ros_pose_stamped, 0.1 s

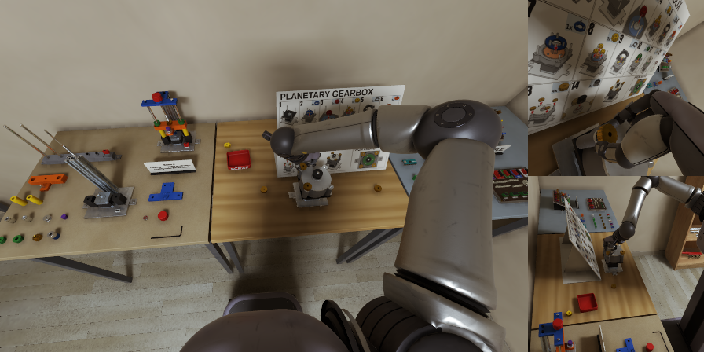R 511 -159 126, 0 0 -100, 45 -89 0, 11, tips 12 22 104, 13 55 105, 6 37 53, -8 36 47. Base. Camera 121 -5 669, 55 -4 -83, -7 -100 0
pose: {position: {x: 0.5113, y: -0.1587, z: 0.1257}, orientation: {x: -0.973, y: -0.232, z: -0.001, w: 0.000}}
gripper: {position: 0.0112}
thumb: {thumb_x: 0.0122, thumb_y: 0.0224, thumb_z: 0.1043}
index: {index_x: 0.0129, index_y: 0.0551, index_z: 0.1051}
middle: {middle_x: 0.0057, middle_y: 0.0373, middle_z: 0.0531}
ring: {ring_x: -0.0083, ring_y: 0.0359, ring_z: 0.0466}
base: {forward: 0.0000, left: 0.0000, turn_left: 0.000}

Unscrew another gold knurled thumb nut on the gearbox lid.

pose: {position: {x: 0.5113, y: -0.1585, z: 0.1261}, orientation: {x: -0.841, y: -0.541, z: -0.001, w: -0.001}}
gripper: {position: 0.0000}
thumb: {thumb_x: 0.0126, thumb_y: 0.0325, thumb_z: 0.1025}
index: {index_x: 0.0144, index_y: 0.0475, index_z: 0.1026}
middle: {middle_x: 0.0057, middle_y: 0.0374, middle_z: 0.0530}
ring: {ring_x: -0.0083, ring_y: 0.0359, ring_z: 0.0465}
base: {forward: 0.0001, left: 0.0000, turn_left: 0.000}
